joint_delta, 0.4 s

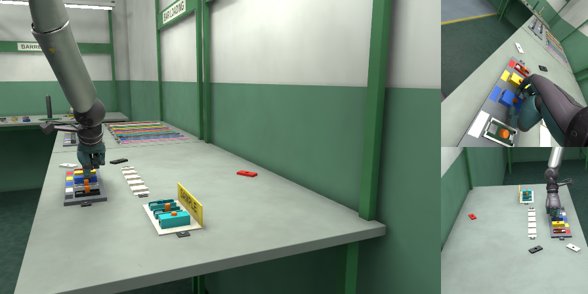R joints -1 62 39 109 14 18 -105, 323 316 16, -2 1 -100, -41 91 2, 14, tips 17 26 107, 17 65 108, 6 45 62, -11 43 56, -22 42 51. Torso joints 745. Base. Camera 759 -671 302, -5 98 -19, 100 5 -1

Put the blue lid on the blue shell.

R500499500500500501500498t501500500i500500500m500499500r500500500l500500500 B500500500
